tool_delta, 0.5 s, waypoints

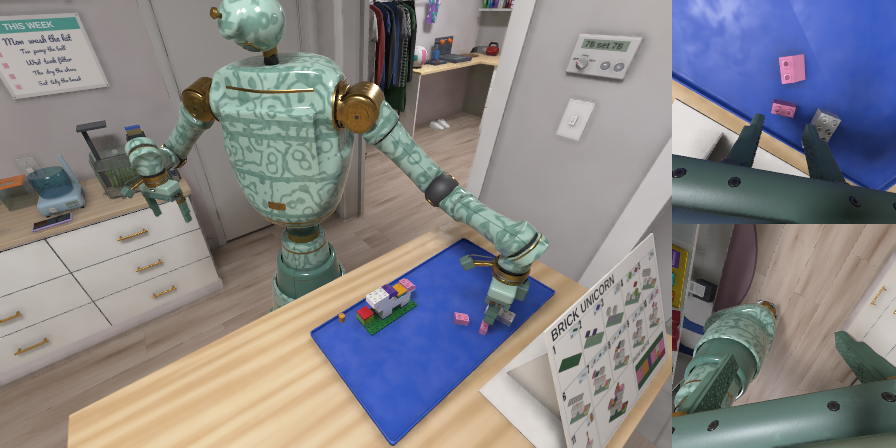R -538 538 795, 1 100 3, -95 0 32, 110. L 350 608 458, 0 100 0, 55 0 84, 44. Base. Camera 686, -2 60 80, 100 3 0

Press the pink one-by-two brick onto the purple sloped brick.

R500500501 L501499526500499500500 B500500500
